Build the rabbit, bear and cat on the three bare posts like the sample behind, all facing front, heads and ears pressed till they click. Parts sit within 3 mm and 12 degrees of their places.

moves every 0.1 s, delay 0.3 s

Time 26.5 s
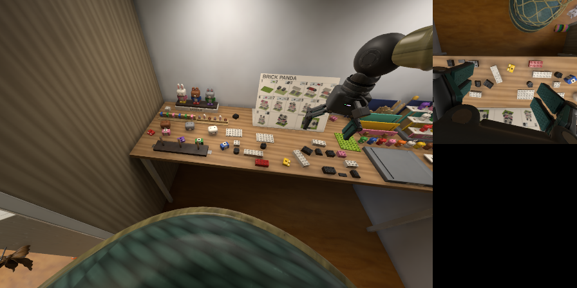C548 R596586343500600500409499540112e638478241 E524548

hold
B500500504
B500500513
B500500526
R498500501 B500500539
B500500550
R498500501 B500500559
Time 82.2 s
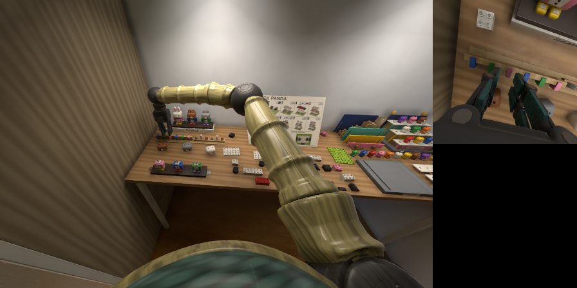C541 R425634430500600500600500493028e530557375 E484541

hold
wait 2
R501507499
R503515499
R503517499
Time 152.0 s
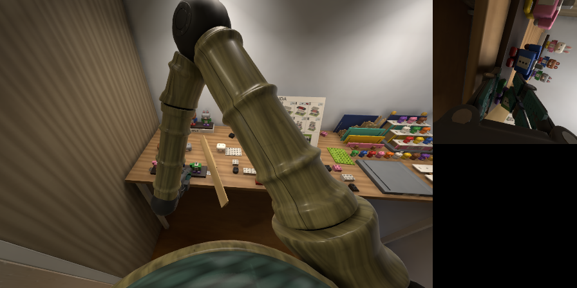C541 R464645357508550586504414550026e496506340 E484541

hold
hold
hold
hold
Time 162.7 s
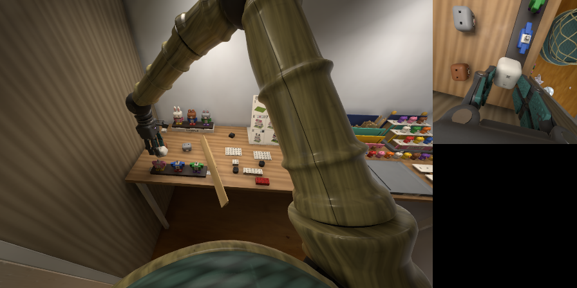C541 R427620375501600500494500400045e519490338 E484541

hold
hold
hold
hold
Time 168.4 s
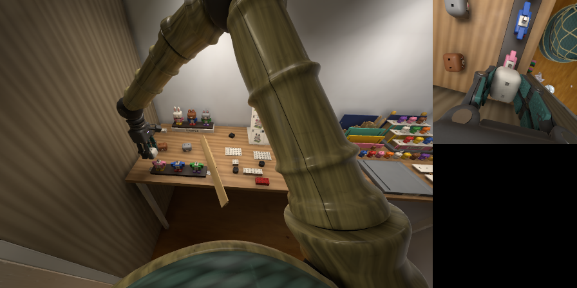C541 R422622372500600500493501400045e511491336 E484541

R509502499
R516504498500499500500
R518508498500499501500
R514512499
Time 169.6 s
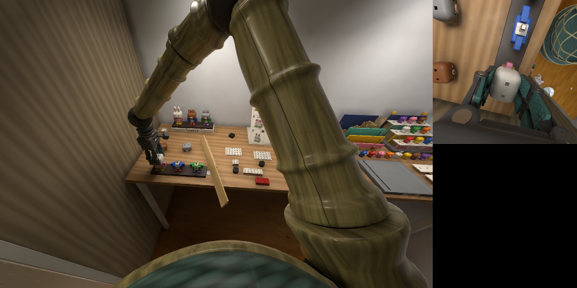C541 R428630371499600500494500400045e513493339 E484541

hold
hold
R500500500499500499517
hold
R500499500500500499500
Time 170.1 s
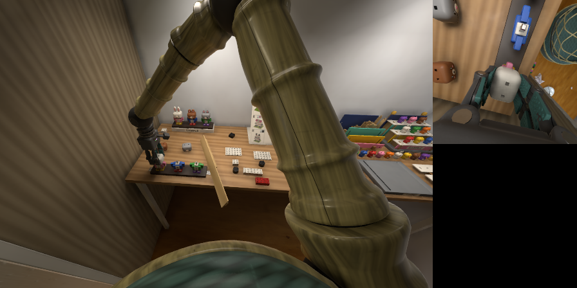C541 R428630371498600500494500400045e515493339 E484541

hold
R500496499
R500490500
R500478502
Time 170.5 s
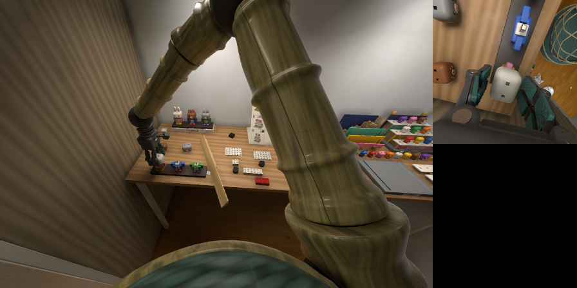C541 R428630371498600500494500400062e515493339 E484541

R499463504
R496462516500498500504
R492476535500496499500
R488494551499493499500
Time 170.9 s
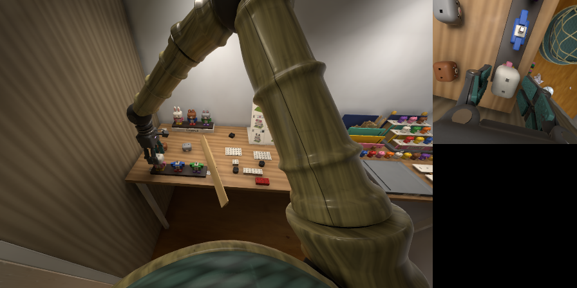C541 R428626371499600500494500400062e516491338 E484541

R487508555499492500500
R488515554500491500500e491539529
R488520552501491500500e488542527
R489528545501492500500e487542523
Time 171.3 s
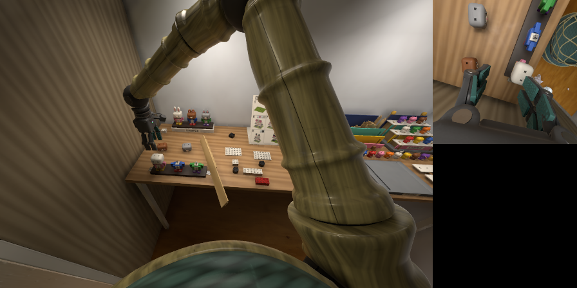C541 R425615384500600500500500400066e519493341 E484541

R492537533501493500500e487539519
R496536520501495500500e489530514
R498527509e493519508
R499516502
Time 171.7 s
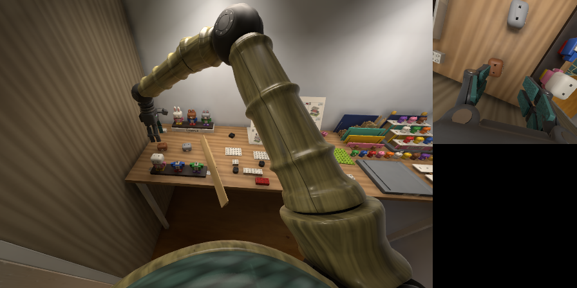C541 R420623406500600499513499401066e514511353 E484541

hold
R500502500
hold
hold
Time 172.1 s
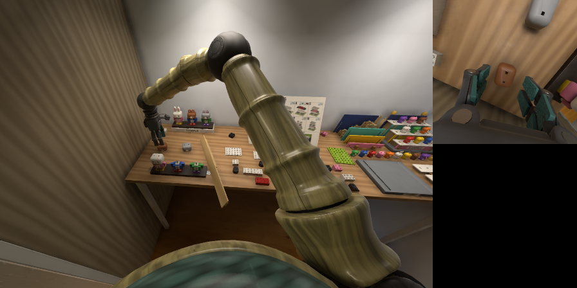C541 R419634412500600499517499401066e511521357 E484541

hold
R500507499
R499515499
R499524499
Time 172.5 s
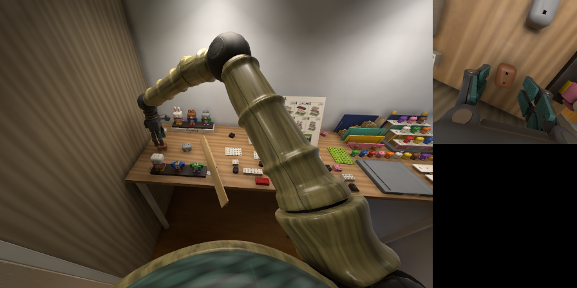C541 R419635412500600500517500401066e511521357 E484541

R500526500
R500521499
R500513500501499500467
R500505500
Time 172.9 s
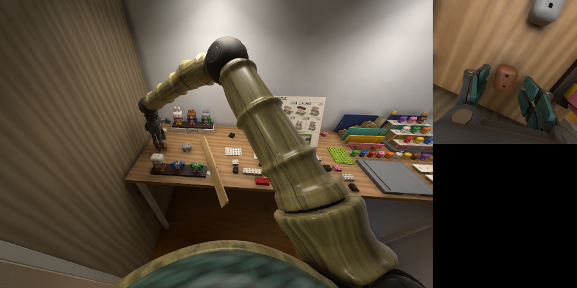C541 R419641411500600500517500401066e509524358 E484541

R500501499500500500500
hold
R500498500
R500491500
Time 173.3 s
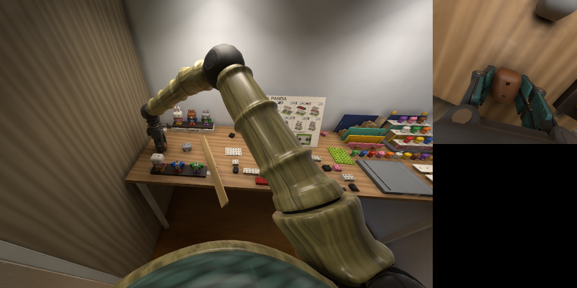C541 R419648412500600500518500402045e508527359 E484541

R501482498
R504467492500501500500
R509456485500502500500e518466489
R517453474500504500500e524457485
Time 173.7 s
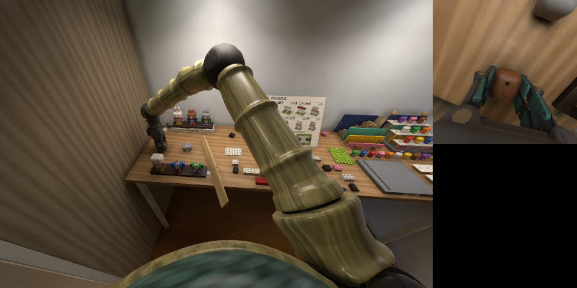C541 R419647411500600500518500402045e508526359 E484541

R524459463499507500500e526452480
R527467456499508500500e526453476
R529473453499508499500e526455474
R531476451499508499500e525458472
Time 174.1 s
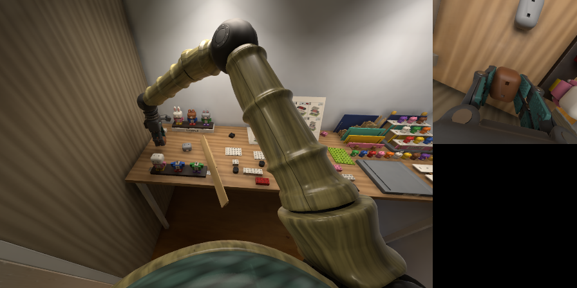C541 R422632407500600501515501401046e515512354 E484541

R531480451499509499500e524461472
R528496455499507499500
R523513463499506500500
R514521478
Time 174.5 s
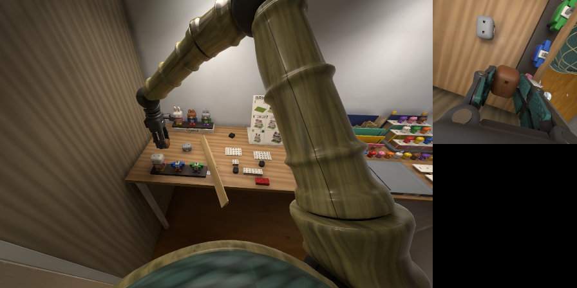C541 R435617385499600501502501400045e526491342 E484541

R506519491
R501511498
R500504500
hold
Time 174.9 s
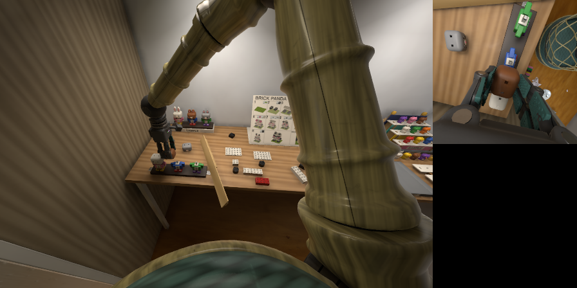C541 R445620370499600501494501400045e530483335 E484541

hold
R500495500501500503500
R500491499502499507500
R501492499502499509500
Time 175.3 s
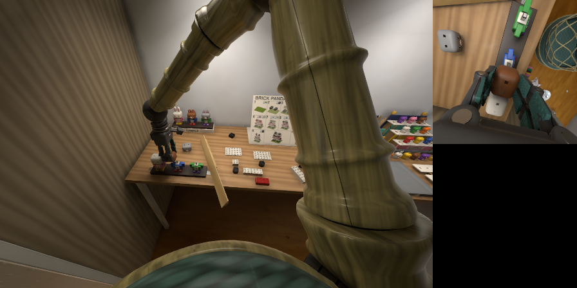C541 R445623370500600500494500400045e529484336 E484541

R502496499502499508500
hold
R500500499500500501500
hold
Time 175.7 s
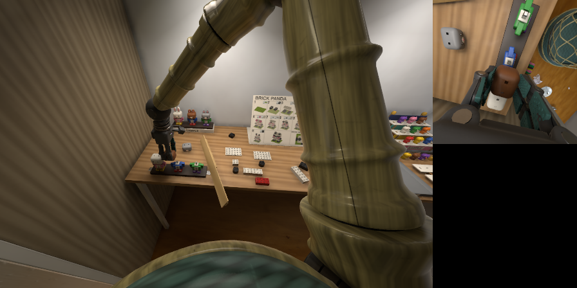C541 R445620370491600502495502400045e534482335 E484541

hold
R508501499
R516504499500500501500
R518508499
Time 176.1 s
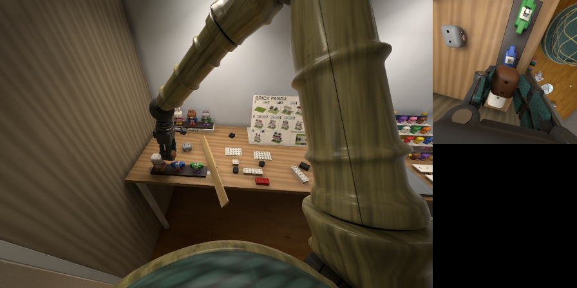C541 R446620369488599503495502400045e537482335 E484541

R514512499
R507513499
R502512499
R500511499
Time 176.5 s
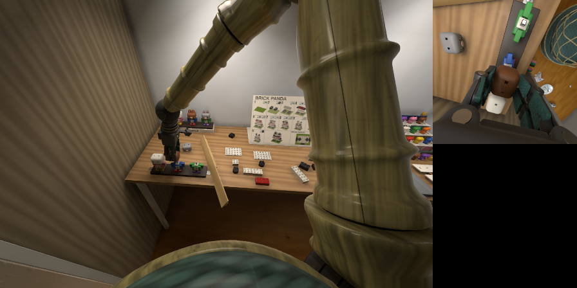C541 R450621369487599503495502400045e541481336 E484541

R500511500
R500507500
hold
R500502500
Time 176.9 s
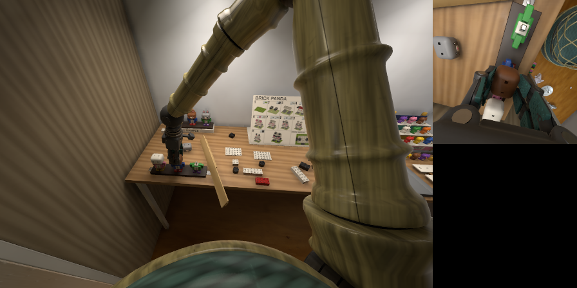C541 R453627369487599503495502400045e539483337 E484541

R500500500
hold
R500499500
hold
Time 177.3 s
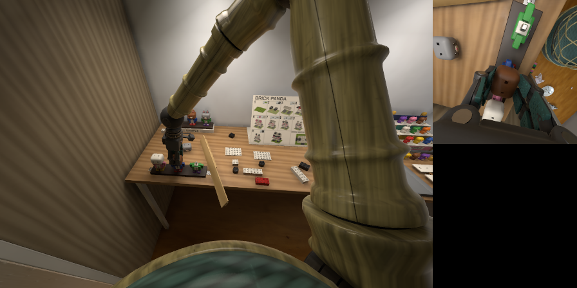C541 R453628369487599503495503400045e538483337 E484541

hold
R500499500499500500517
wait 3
R500496499
R500488499
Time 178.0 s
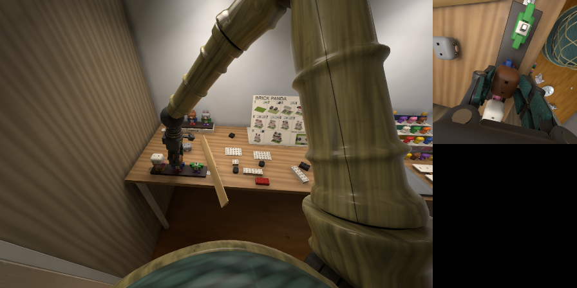C541 R453628369487599503495503400057e538483337 E484541

R500478505e515496497
R501469515500499500500e522497500
R503477530500496498504e519507509
R504499545499493496500
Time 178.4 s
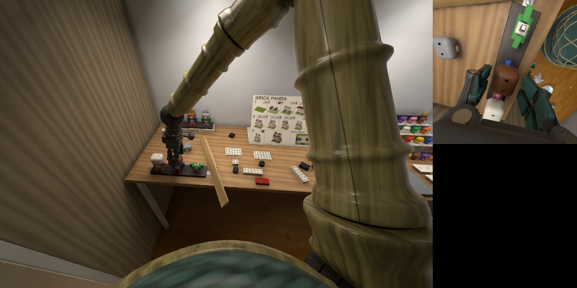C541 R453625369486599503495502400062e540482336 E484541

R504520554499491494500
R505528556499490494500
R505528552500490494500
R505527548501491494500
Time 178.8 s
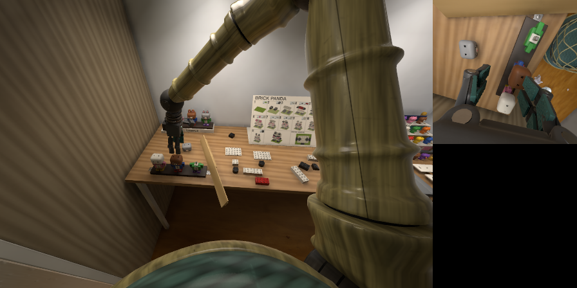C541 R454617382489599502500502400066e547486341 E484541

R503525539501493496500
R501521525501496498500e494522515
R501512511
R501504503
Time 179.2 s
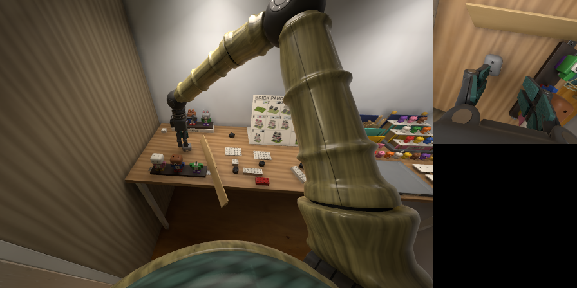C541 R456627401497600499513500401066e542501353 E484541

R500501500
hold
hold
R499507499
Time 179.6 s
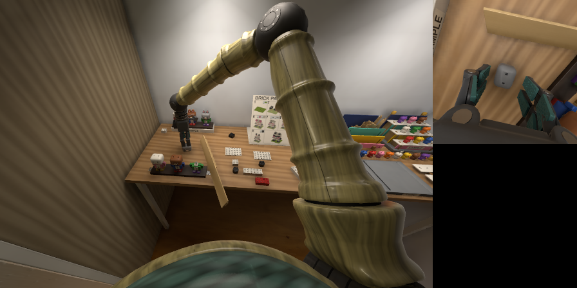C541 R457635411500600500518500402066e541508358 E484541

R498514499
R498523499500501500500
R499527500
R500522499
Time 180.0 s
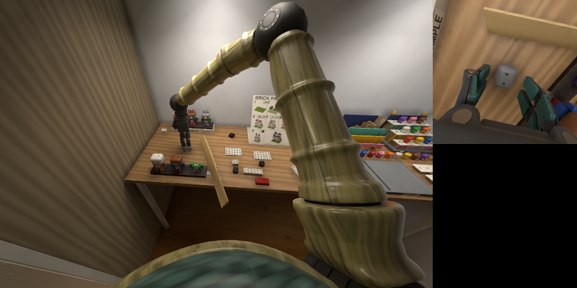C541 R457636411500600500518500402066e540508358 E484541

R500513500500500500467
R500505500
hold
hold
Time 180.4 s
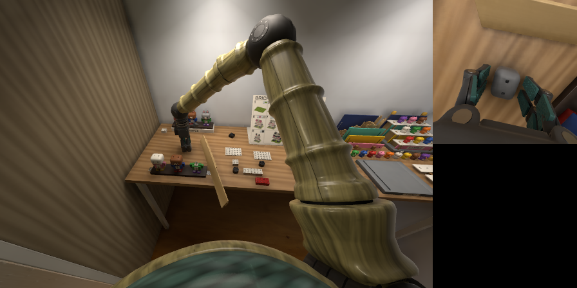C541 R457646411500600500517500401066e537513360 E484541

R500499499
R500493499
R500483498
R501468493
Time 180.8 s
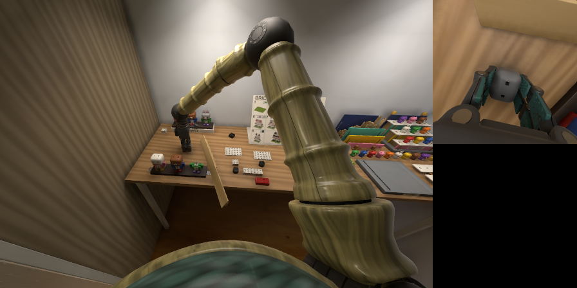C541 R457648411500600500517500401045e537514361 E484541

R503457487500501500500e515473485
R507454475500504500500e518466479
R511459463499507500500e517461473
R514466454499508499500e515460470
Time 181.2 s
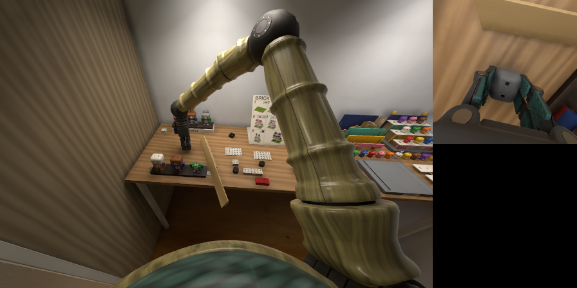C541 R457641409500600500517500401045e539509358 E484541

R515471450500509499500e515462469
R515475448499509499500e514464467
R515480448499508500500e512468468
R514497454499507500500
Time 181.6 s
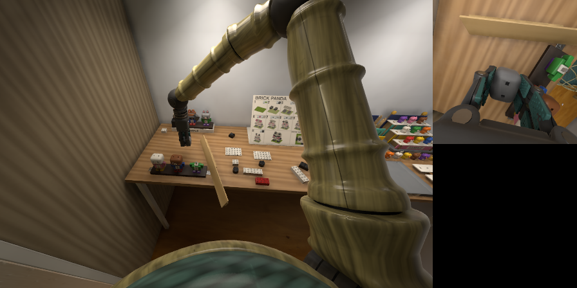C541 R461623395500600501509501400045e546493347 E484541

R511514463499506500500
R506521478
R502518492
R500510498
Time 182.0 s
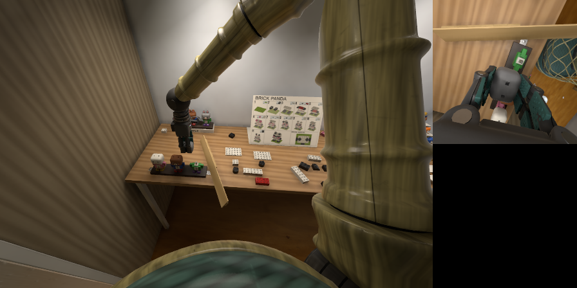C541 R468615374500600501497501400045e550479334 E484541

R500503500
hold
hold
R508501499
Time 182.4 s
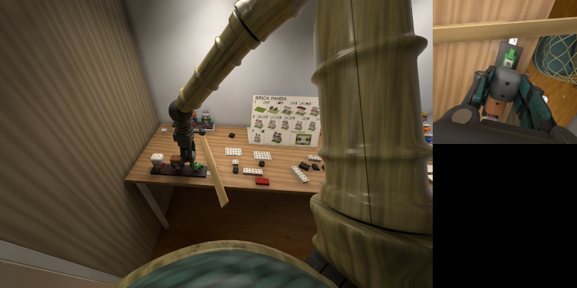C541 R469623368500600500494500400045e547479333 E484541

R516503499
R518507498
R515511499
R507513499
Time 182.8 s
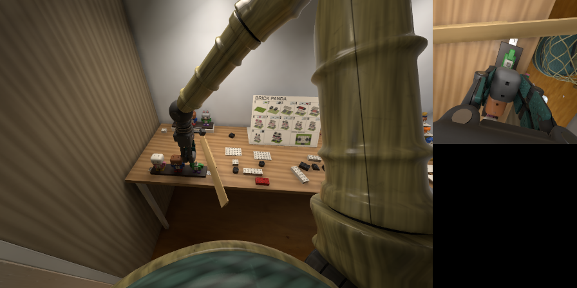C541 R471623368500600500494500400045e548479333 E484541

R502513499
R500512500
R500511500
R500507500
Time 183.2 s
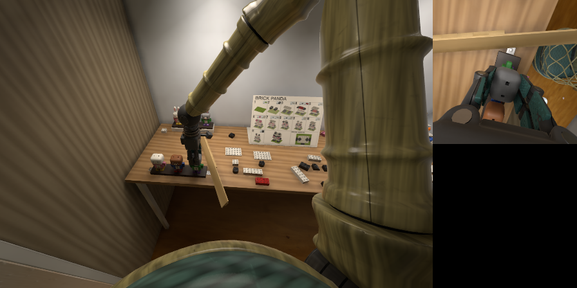C541 R477627368499600500494500400045e550479334 E484541

hold
R500502500
R500500500
hold
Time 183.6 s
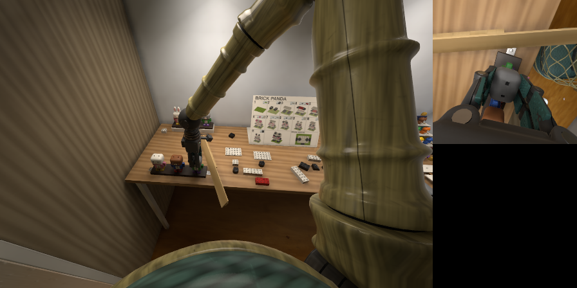C541 R477631368500600500494500400045e548481336 E484541

R500499500
hold
hold
R500499500500500500517
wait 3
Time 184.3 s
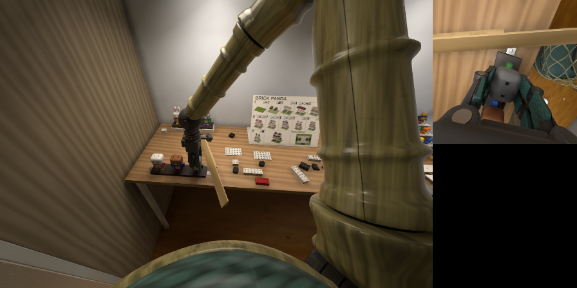C541 R477630367500600500494500400045e548480335 E484541

R499496500e506501501
R500488499e510498497
R503477501499501500500
R508466504499503500500
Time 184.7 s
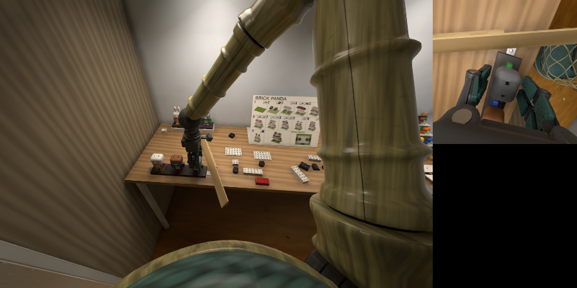C541 R477630368500600500494500400062e548480335 E484541

R515470509496512501460
R522489513491525502460
R526505517487535504460
R526511517486539505472
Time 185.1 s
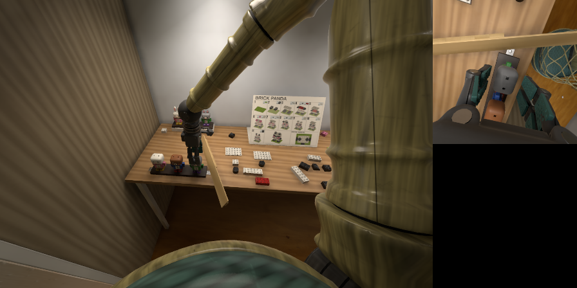C541 R478623368500600499493499400062e556477332 E484541

R525512515488540507500e539518513
R524513514489539509500e544518510
R522517514490538511500e544519507
R518522513492538511500e541520506
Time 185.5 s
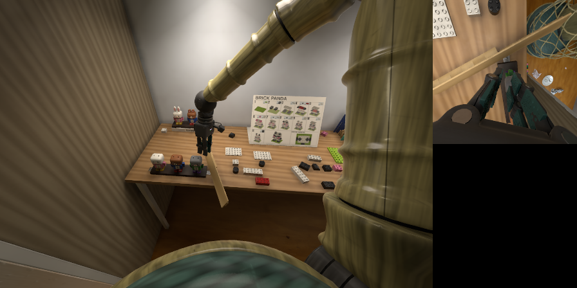C541 R489620375490598484448482416021e569481335 E484541

R513523508495530509500
R507521504498516505500
R502515501500505502500
hold
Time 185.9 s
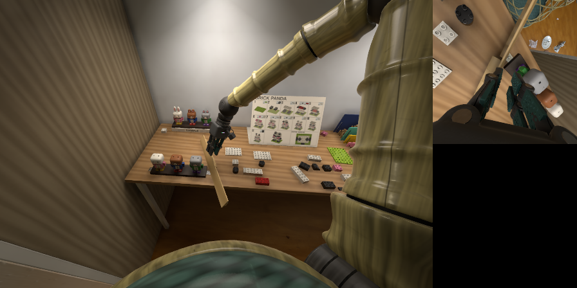C541 R498627381466592483416461462021e587490339 E484541

R500500500
hold
hold
R497505499
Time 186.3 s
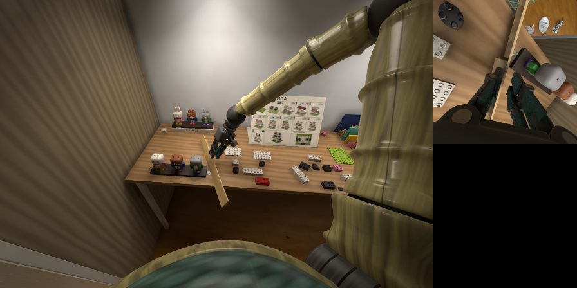C541 R500634382459590486413456475021e592494341 E484541

R495510498
R493515498
R492517499
R493515498
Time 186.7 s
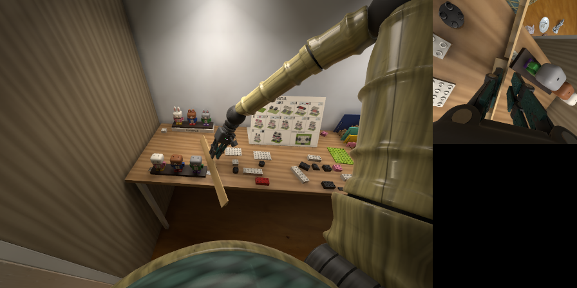C541 R500634383459590487414457475021e591495342 E484541

R494512498
R496508498
R497506498
R498503499
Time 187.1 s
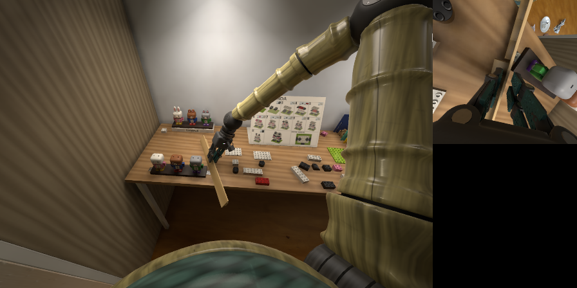C541 R497640382459590486414457475021e587498346 E484541

hold
R499502500500500500480
hold
hold
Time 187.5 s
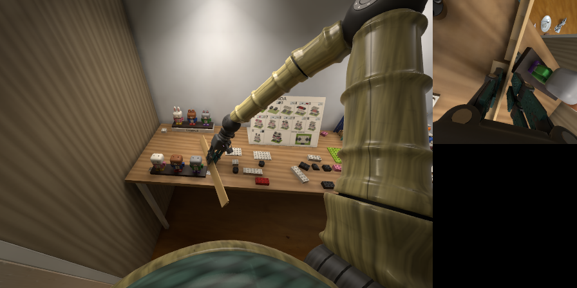C541 R496644381459590487414457475020e586499348 E484541

hold
hold
hold
R500501500
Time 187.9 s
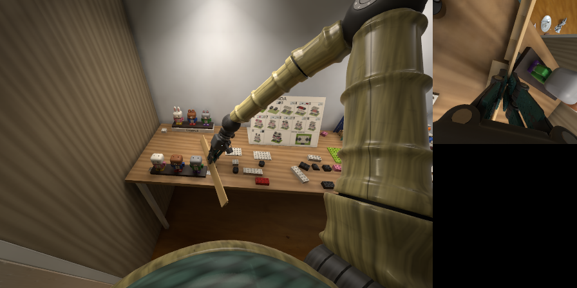C541 R495643381459590487414457474005e586499348 E484541

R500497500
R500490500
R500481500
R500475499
